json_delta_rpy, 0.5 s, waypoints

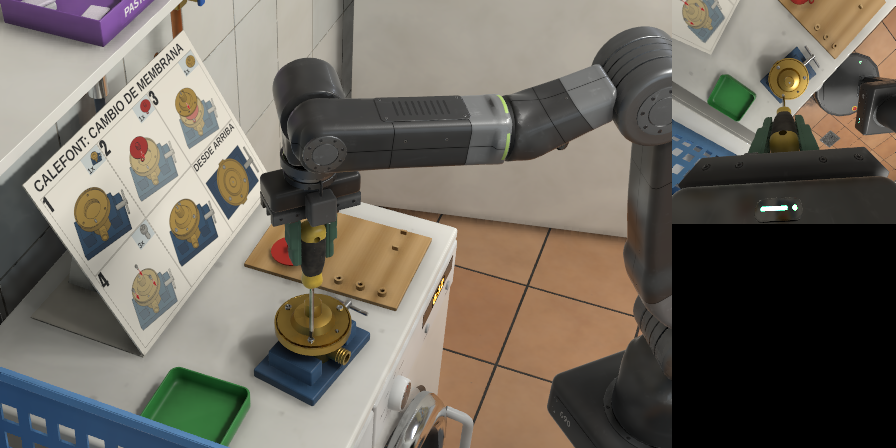R 541 -183 246, -1 0 -100, -100 4 1, 31. Camera 923 725 1152, -31 -68 -66, -91 40 1

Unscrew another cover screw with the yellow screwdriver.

{"arm": {"position": {"x": -0.3, "y": 0.1, "z": 0.5}, "rotation": {"roll": -0.1, "pitch": 0.0, "yaw": -64.2}, "grip": 0.20}}
